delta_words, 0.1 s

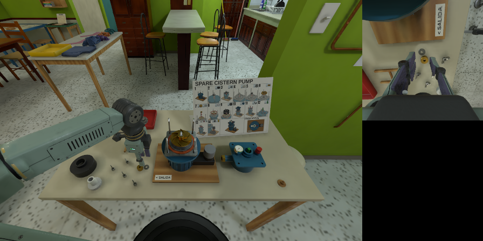R -157 512 320, 0 100 -1, -9 -1 -100, 34. Base. Head 0 43. Camera 594, 0 68 73, 100 0 0

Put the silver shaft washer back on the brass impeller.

R right 1 down 36 tipaway 0 close 3 B500500500
